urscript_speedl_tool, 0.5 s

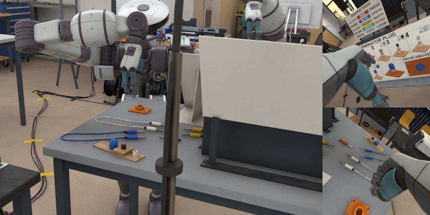R -92 398 1409, 6 99 13, -34 14 -93, 8, tips 21 44 153, 33 71 155, 8 74 154. L 367 227 1548, 0 100 -1, 0 1 100, 119, tips 22 14 152, 30 -130 154, 6 -130 154. Base. Camera 515, 1 32 95, 100 -3 0

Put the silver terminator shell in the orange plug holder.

speedl(in_tool([-0.010, -0.112, 0.084, 0.13, -0.01, 0.01]), a=5) # right
rq_move(255) # right
set_thumb([0.000, 0.000, 0.000]) # right
set_index([0.000, 0.000, 0.000]) # right
set_middle([0.000, 0.000, 0.000]) # right
speedl(in_tool([0.000, 0.000, 0.000, 0.00, 0.00, 0.00]), a=5) # left
rq_move(0) # left
set_thumb([0.000, 0.000, 0.000]) # left
set_index([0.000, 0.000, 0.000]) # left
set_middle([0.000, 0.000, 0.000]) # left
set_base([0.000, 0.000, 0.000])
